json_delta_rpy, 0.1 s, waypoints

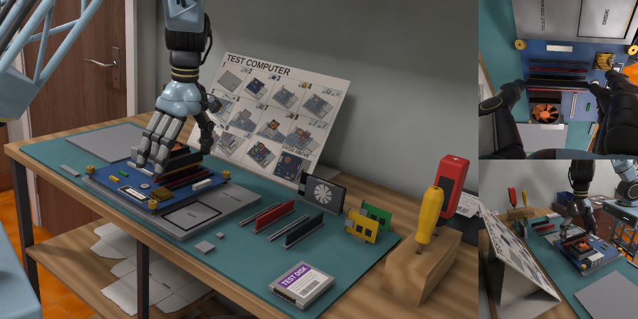R 586 266 97, 0 1 -100, -98 -22 0, 124, tips 0 -76 177, 30 94 177, 0 72 179, -30 95 177. Base. Camera 79 -598 514, 57 72 -39, 80 -59 8

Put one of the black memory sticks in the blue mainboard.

{"arm": {"position": {"x": -0.1, "y": -0.2, "z": -1.9}, "rotation": {"roll": 0.1, "pitch": 0.0, "yaw": 0.1}, "grip": 0.72, "thumb": {"thumb_x": 0.0, "thumb_y": 34.0, "thumb_z": 1.2}, "index": {"index_x": 0.0, "index_y": 0.6, "index_z": -0.4}, "middle": {"middle_x": 0.0, "middle_y": -52.3, "middle_z": -3.9}, "ring": {"ring_x": 0.0, "ring_y": -0.4, "ring_z": 0.2}}}
